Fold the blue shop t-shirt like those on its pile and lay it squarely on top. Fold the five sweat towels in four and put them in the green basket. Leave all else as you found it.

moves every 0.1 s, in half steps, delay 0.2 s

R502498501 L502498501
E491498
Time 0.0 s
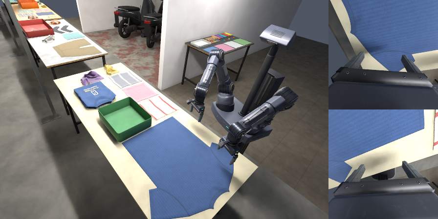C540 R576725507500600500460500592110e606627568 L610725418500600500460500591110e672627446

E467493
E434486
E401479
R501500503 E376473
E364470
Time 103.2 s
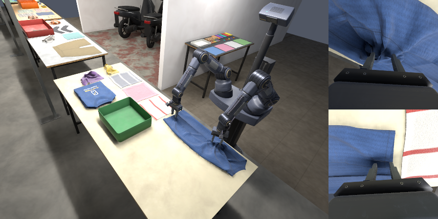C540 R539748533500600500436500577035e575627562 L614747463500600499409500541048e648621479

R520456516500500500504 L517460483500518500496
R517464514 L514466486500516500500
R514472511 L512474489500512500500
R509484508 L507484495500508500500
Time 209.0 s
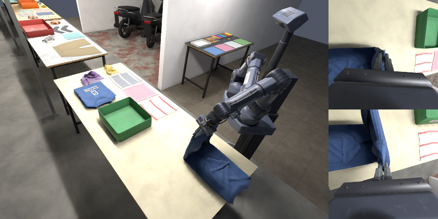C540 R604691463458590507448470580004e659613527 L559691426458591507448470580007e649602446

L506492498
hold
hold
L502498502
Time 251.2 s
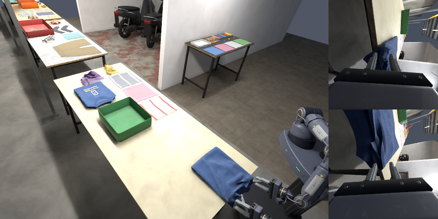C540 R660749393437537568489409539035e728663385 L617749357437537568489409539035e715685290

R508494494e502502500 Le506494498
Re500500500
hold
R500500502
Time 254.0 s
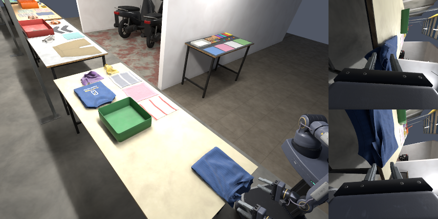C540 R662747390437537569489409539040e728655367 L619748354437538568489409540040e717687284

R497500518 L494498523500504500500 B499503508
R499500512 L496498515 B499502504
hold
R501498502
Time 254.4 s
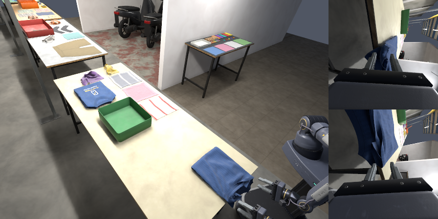C540 R662747390437537568489409539040e729655365 L619748354437537568489409540040e717687285

L501498502
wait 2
R501500502500500500507 L501498502500500500507
R502504501504498501500 L504502501504498501500
R503508497508498502517 L505506497508498502517
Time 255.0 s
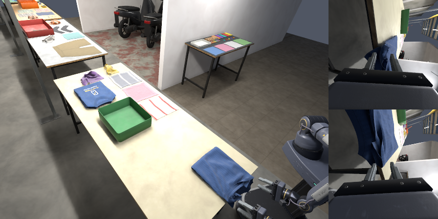C540 R662747390437537568489409539040e729655365 L619748354437537568489409540040e718687285

R505510495512498503500 L507512496512496503500
R505512495513496504512 L507514496513496504528
R504514493515494504500 L508514494515496504500
R505516491515494504512 L509514492517496507513
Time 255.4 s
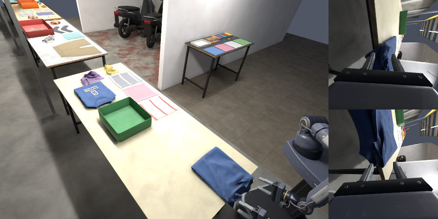C540 R663749389435532569490407534057e730659364 L620749354436533569489407535055e720692284

R507518491517496505500 L510516495519494507500
R507518491517496507512 L510518493517494505512
R505518491517494507500 L510518493517494505500
R505518491517494505510 L510516493517494505510
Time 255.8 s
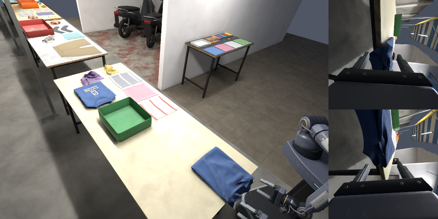C540 R664753387432522570492403522081e732668362 L622753352432521570493403522081e726704284

R505516491515496504500 L510514495515496504500
R504514493513496504507 L508512494515496504507
R504512495512496503500 L507512496513496504500
R505508497510496503500 L507510498510496503500
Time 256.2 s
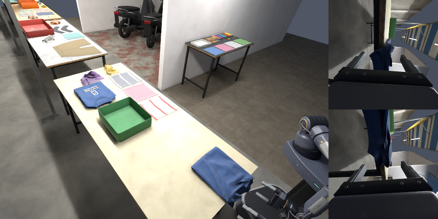C540 R664756385429511570495401511103e734679362 L623756350429512569495401511103e731714286

R504504499506498502500 L504504499
hold
hold
hold
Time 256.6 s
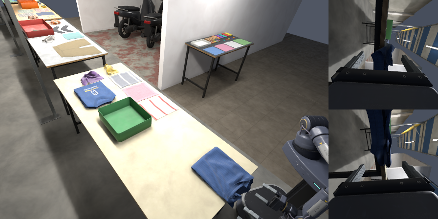C540 R665759383427504568497400503110e735685363 L625759349427504568497400503110e734720289

R497496510 L494496507500502500500
R495494517500502500497 L488492513500502500497
R493492523 L483490516500502500500
R493492525500504500495 L483490516500502500495
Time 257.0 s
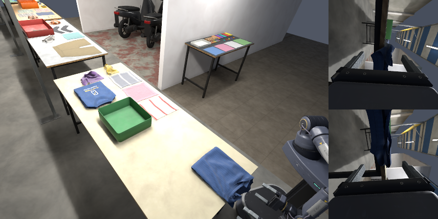C540 R665758384427504568497400503110e735685363 L624759349427504569497400502110e733720289

R492490527 L482490518499504502500
R490490526500504500500 L480490517
R488492526 L481492522500502500500
R486494527 L481494522
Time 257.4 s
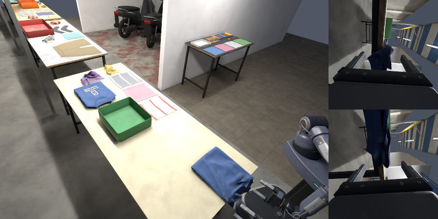C540 R663757389429504570497400502105e733683362 L620757353429503570498400503105e729718291

R486496527 L483496524
R485496525 L483498522
R485498523 L485496523
R485498523 L486496521
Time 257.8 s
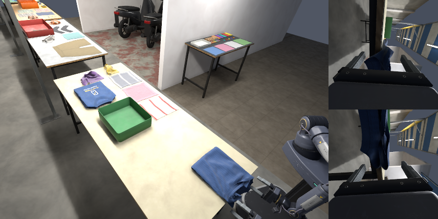C540 R660756394429503571497400502105e731682362 L615756357429503571498400502105e724718294

R486498521 L486496521
R489496518498500499497 L489496518498500499497
R492492512497500497497 L492492514497500497497
R496488507493500494500 L496488507493500494500
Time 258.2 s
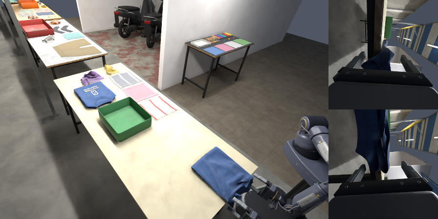C540 R656756398429504571497400502105e729682363 L612755361429503571498400502105e721718297

R498484506491500493500 L498484506491500493500
R498482506491500493500 L498482506492500491500
R496482505492500491500 L498480508492500491500
R496480505490500491500 L496480507490500491500
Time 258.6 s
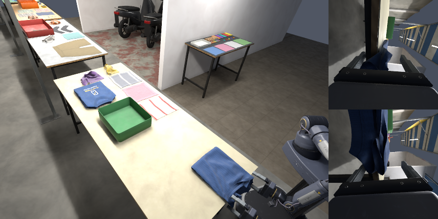C540 R655753400430510570493400507105e729677363 L611753362430510570493400507102e719715296

R498480508488500490500 L496480505488500490500
R498482508488500490500 L496482505488500490496
R498490506490500491496 L498488508491500489500
R496496505490500491494 L498496508491500489494
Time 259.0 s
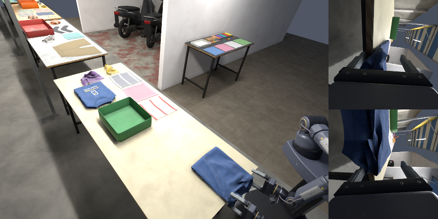C540 R654749401431520569486402514102e728667363 L610749363431520569486402514102e716706293

R496498507489500488500 L498496506488502490500
R498498506489500488500 L496498505488502490500
R498498506489500488500 L496498505489500488500
R498498506490500491497 L498498506489498488497
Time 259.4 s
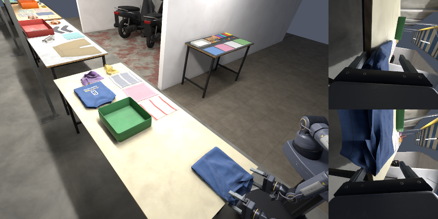C540 R653748402433531567478405522096e725660364 L609748364433530568479405522096e711696293

R498498506490500491500 L498496506488500490500
R498498506490500491500 L498496506490500491500
R496498505490500491500 L499496504490500491500
R497498503490500491497 L499498504492500491497
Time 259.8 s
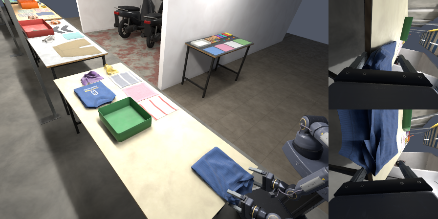C540 R653748402435539565472408528093e723653366 L608748365435540565472408528093e707686295

R499498504492500491500 L499498504491500493500
R501498504493500494500 L499498504491500493500
R501498504495500496500
hold
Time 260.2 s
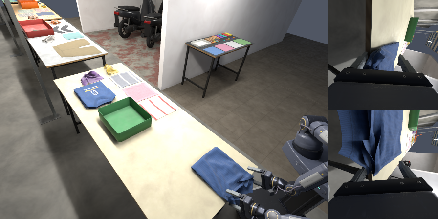C540 R652748403438549562466413534090e720648368 L608748365438548562466412534090e703678298

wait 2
L501498502
hold
R501498502500500500492 L501498502500500500492
R502500501 L502500501
R502504499500500500485 L504502499500500500485
R504506499 L504506499
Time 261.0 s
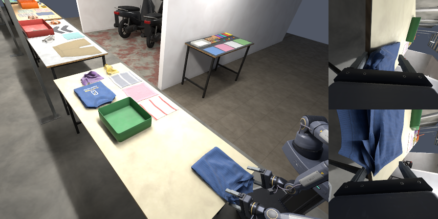C540 R652748403439550561465414536090e719646369 L608748366439550562465413535090e702676299

R504506499500500500483 L504506499500500500477
R504506499 L504506499
R504508499500500500492 L504506499498500499493
R504508499 L504506499
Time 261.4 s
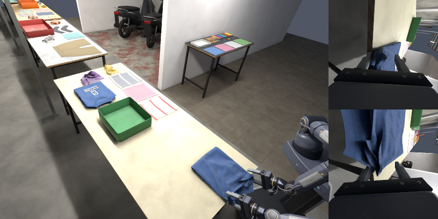C540 R652749402439550561464414536068e719647369 L608749365439550562465413535067e702677299

R504506499500500500492 L504506499500500500492
R504506499 L504506499
R505506497500500500493 L504506499500500500493
R505508497 L504506499
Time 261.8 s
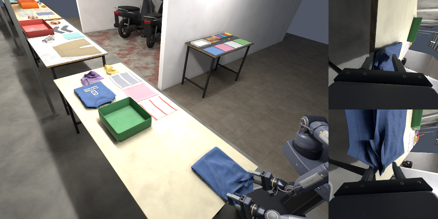C540 R653751402439550561464413535052e719649368 L609751364439550561465413535052e703677299

R504508499500500500493 L505506497500500500490
R504506499 L505506497500500500490
R504506499499500502492 L504506499499500502494
R504506499 L504506499
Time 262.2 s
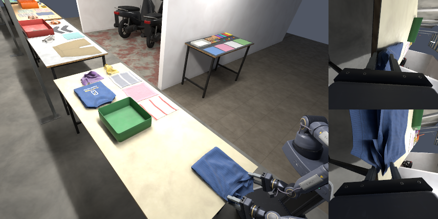C540 R654753401439550561464413535038e719651368 L610753363439550561464413535035e703679298

R504506499498500499490 L504506499500500500490
R504506499498500499490 L504506499500500500490
R504506499500500500493 L504506499500500500490
R504506499 L504506499500500500490
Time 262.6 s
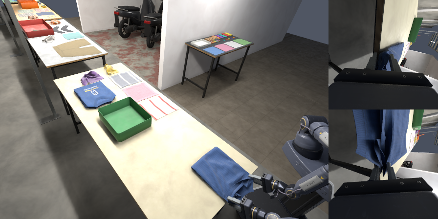C540 R655754400439550561465413535020e720652367 L610754363439550561465413535035e704681297

R504506499500500500490 L504506499500500500490
R502506499 L504504499500500500492
R502504499500500500496 L504502499500500500492
hold
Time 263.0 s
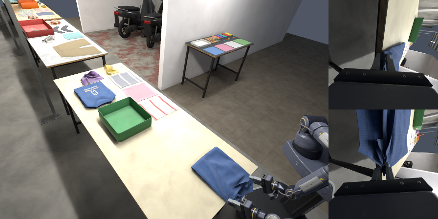C540 R655756400439550561465413535011e720653367 L611756362439550562465413535015e704682297

L501500502
R501500502498500499495 L501498502498500499495
R501502502498500499495 L501500502498500499495
L502502501498500499495
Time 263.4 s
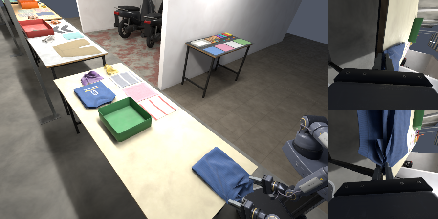C540 R655756400439550561465413535008e720654367 L611756362439549562465413535009e705683296

L502502501
hold
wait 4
R501490504 L499492504
R498480508497500497500 L496482507497500497500
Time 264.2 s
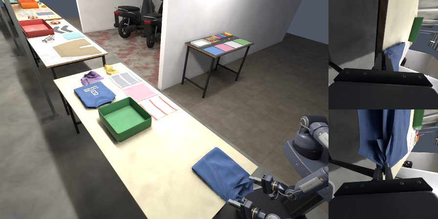C540 R655756400438550561465413535008e720654367 L611756362439549562466413535008e705683297

R495474511 L495476509
R494474513499502498500 L495472511497500497500
R495472511499500498500 L495470509
R495472509497500497500 L495470511499500498500
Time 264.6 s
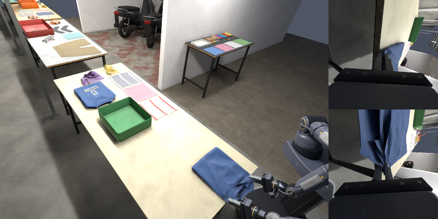C540 R655753400439552560464414537008e720650368 L610753363440551561464414537007e703679298

R495472509 L497474510497500497500
R495474511498500499500 L497472510
R495474511498500499500 L495474509499500498500
R495472509499500498500 L495472509499500498500
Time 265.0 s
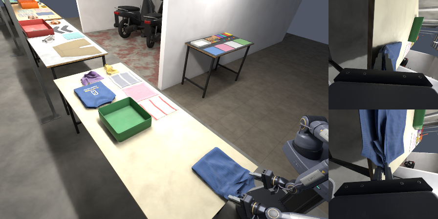C540 R653747402440554560462416538008e719644370 L609747365441553560463415538007e701671300

R495472509499500498500 L495472511497498497500
R497476512 L495474509
R498484508498500499500 L498484508498500499500
hold
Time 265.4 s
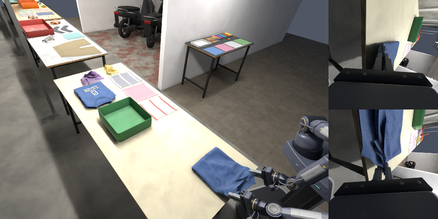C540 R652742404441555559461417539008e718638373 L608742366441555559461417539007e700664303

hold
hold
L502498501
hold
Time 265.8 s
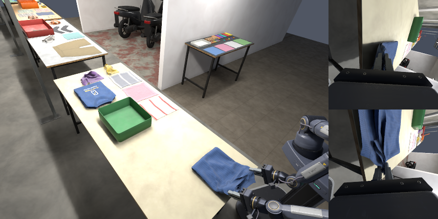C540 R651740405441556559461417540008e718636374 L607740367441556559461417540007e699662304

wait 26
R501490502498502499500 L496490507499500498500
R500482506497502497500 L492482514497502497500
R497476510495502496500 L489474518497502497500
R494476513495502496500 L491474516495502496500
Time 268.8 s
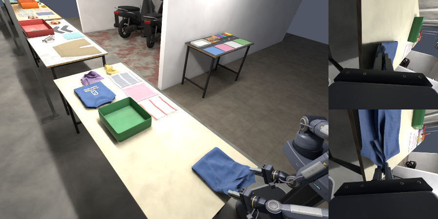C540 R651739405442557559460418540008e718635375 L607739368442557558460418540007e699661305

R494472515495502496500 L492472514495502496500
R494472515497502495500 L494470515495502495500
R494470515495502495500 L492468514495500495500
R493468517495502496500 L491468516493502494500
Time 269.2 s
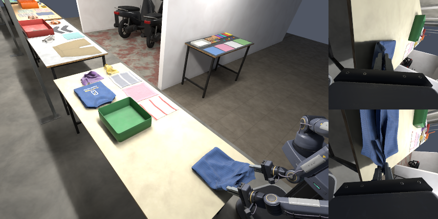C540 R650734407444560557458420544008e716628379 L604734371445560558458420544007e697654312

R493466517495502496500 L491466516493502496500
R493464517493502494500 L491462516493502496500
R493462517493504494500 L491464516493502494500
R493460519493502494500 L489460516493502494500
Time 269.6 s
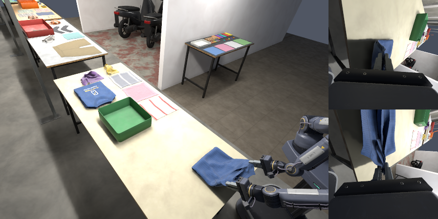C540 R648727410447564556456424547008e714620386 L602727374448565556456424547007e695646320

R493460519493502494500 L491460516493502494500
R493458519493502494500 L494456515493502494500
R493454517493502494500 L494452515491500493500
R495454517491502493500 L496452515491500493500
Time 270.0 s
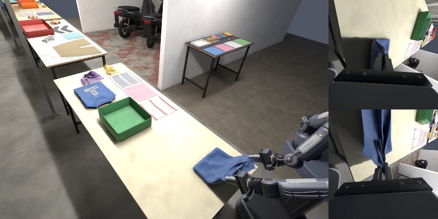C540 R646719414452570553453428552008e712612397 L600719377452569553453428552007e695640329

R497450518491502493500 L496450515491500493500
R497450518491500493500 L497450512491500493500
R496446515492500491500 L499444510490500493500
R498446516492500491500 L504444509490500491500
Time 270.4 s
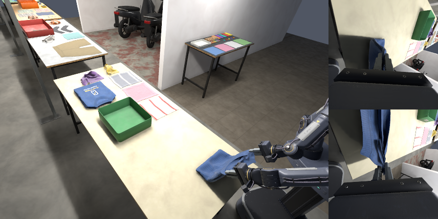C540 R645709417456575549450434556008e712603410 L598709380456575549450434556007e696635337

R499444516491498493500 L504444507492498491500
R500440515491496493500 L507442504492498491500
R502444513492496491500 L512444501490496493500
R503442511492496491500 L513442498490494493500
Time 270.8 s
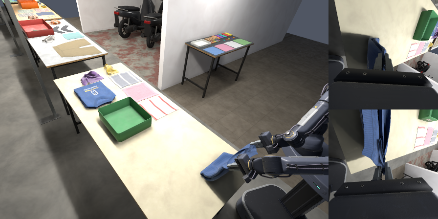C540 R644697420460581543446441560008e714596425 L598697381460581544446441559007e697631345

R505444512492494491500 L518444495492492491500
R506444508492490491500 L524446490492492491500
R509448507492488491500 L528446489492490491500
R511450505493488494500 L534448485492486491500
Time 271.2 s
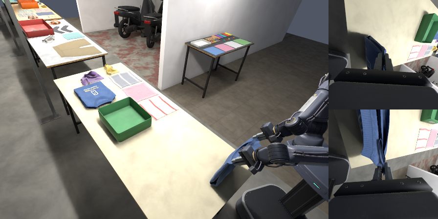C540 R644685423463586537439448560008e718593440 L601685381463585537440448560007e700626349

R513454504493486494500 L539454480494484492500
R514456502494482492500 L545456475493482494500
R515458500496480493500 L548458470493480494500
R516462496496480493500 L552462471496480493500
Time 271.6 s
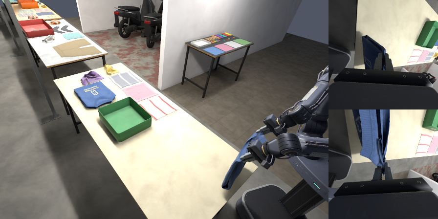C540 R646675424465589528431455556007e722591451 L608675377465589529431455556007e706619351

R516466494495478495500 L557466466496478493500
R517472492497476495500 L560470465496476493500
R517474490497474495500 L562472466495474495500
R516476486497476495500 L562476466497474495500
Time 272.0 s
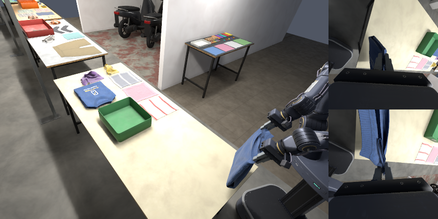C540 R649668423465592520421460546007e726592460 L619668371465592520421460546007e716609351

R516478486498476493500 L564478464497474495500
R515480484500474494500 L564482464498476493500
R513482483499474496500 L564484466500476494500
R514486481499476498500 L561486468499476496500
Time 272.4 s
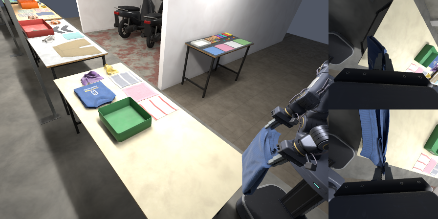C540 R652663421466593512412464531007e729592465 L632663364465593511412464531007e729600350

R514490479499478496500 L561486470499476496500
R514490479499476496500 L560488471499476496500
R512490479499478496500 L558492471499478496500
R512492479499478498500 L556494472499478496500
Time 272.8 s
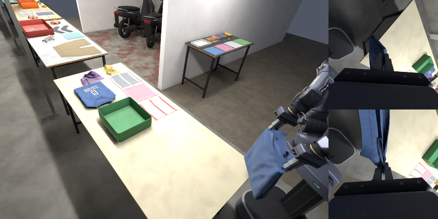C540 R654661417468594505407467515007e729593467 L645660358467594505407467515007e740594348

R510494478501480498500 L551494475499480496500
R510496478501480496500 L550494477499480496500
R509496477499482496500 L548496478499480496500
R510496478499482498500 L547496480499482496500
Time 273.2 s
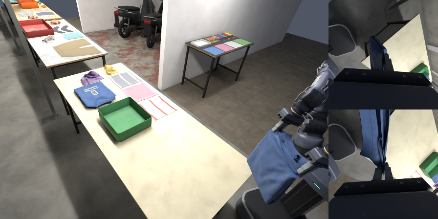C540 R656659412469595500405469500007e729593467 L656659352469595500405469500007e750592345

R510498478501482498500 L545496480499484498500
R510498480501484498500 L542496483501484498500
R508498479501486498500 L540498482501484498500
R508498479501486498500 L538498484501486498500
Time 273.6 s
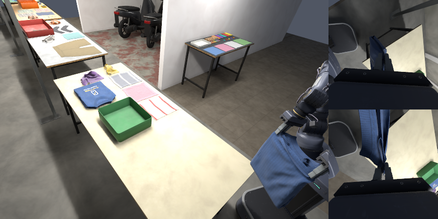C540 R658659407472596496405472487007e729592465 L665659348472596496405471488007e758590342

R507498481501486498500 L535498487501486498500
R507498483501486498500 L532498488501486498500
R506498485501488498500 L530498488501488496500
R506498485501490498500 L528498489501490498500
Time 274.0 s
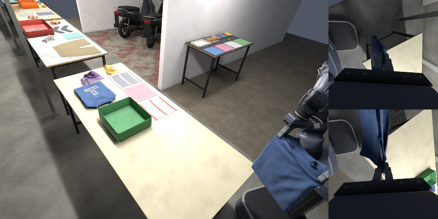C540 R659659403474596494406473479007e728592463 L672659345473596494406472479007e765590337

R505498491500494500500 L519500493
R505498497
L502498501501498498500
hold
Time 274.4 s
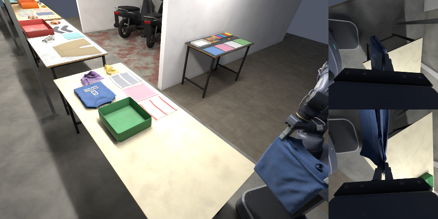C540 R660659400475597492407474472007e727592462 L677659343475596492408474473007e768591334

L502498501500500500500
hold
hold
hold
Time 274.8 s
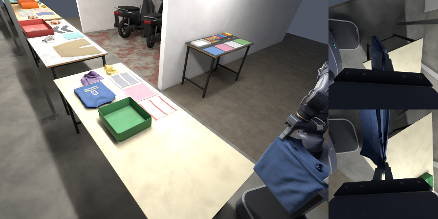C540 R660659400475597492408474472007e727592462 L677659343475597492407474472007e768591334

R502498499 L504498501
hold
hold
hold
hold
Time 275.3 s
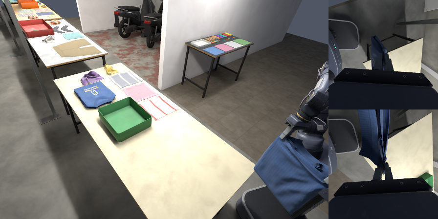C540 R660659400475597492408474472007e727592462 L677659343475597492407474472007e768591334

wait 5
B499497501
B495489505
B490476511
L504496507 B486463517
B482453522
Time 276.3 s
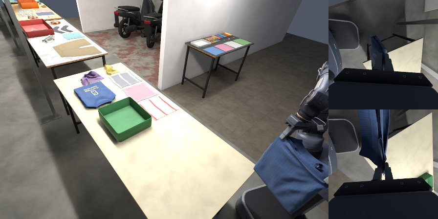C540 R660659401475597492408474472007e727592464 L678659344475597493408474472007e769591336

B479446526
B478442527
B477439528
B478443527
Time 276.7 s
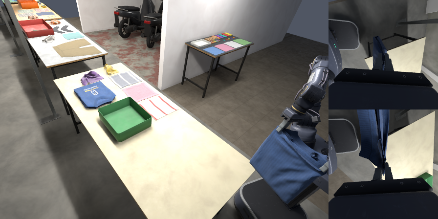C540 R662659415476597490410474466007e725592481 L683659359476597491409474467007e774591355

B480447525
B483455521
B486465516
B491477511
